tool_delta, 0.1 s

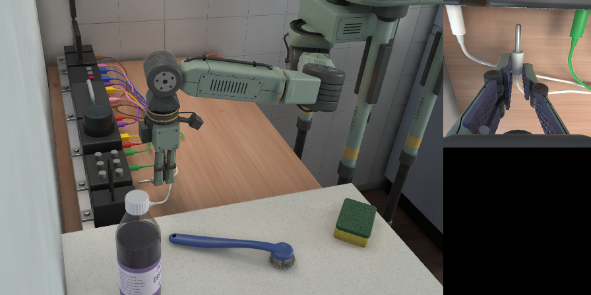R -86 647 839, 0 100 2, -35 -2 94, 12. Base. Camera 714, 4 56 83, 100 -7 0

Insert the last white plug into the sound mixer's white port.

R507498509501501501488 B500500500
